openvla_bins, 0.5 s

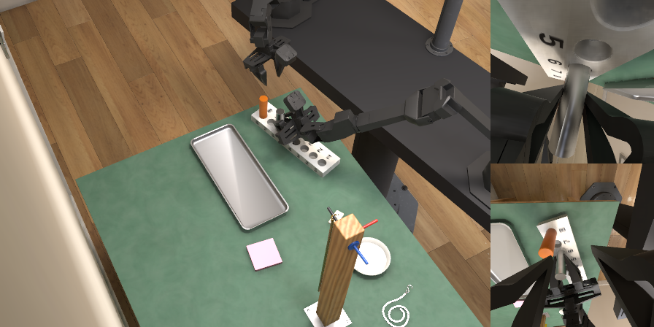R 79 -251 1890, 20 70 69, 75 -56 36, 50. L 98 -129 1915, -59 -21 78, -72 58 -39, 23. Camera 1550, -1 -58 -82

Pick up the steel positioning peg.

128 128 128 128 128 128 193 128 122 121 128 139 142 72
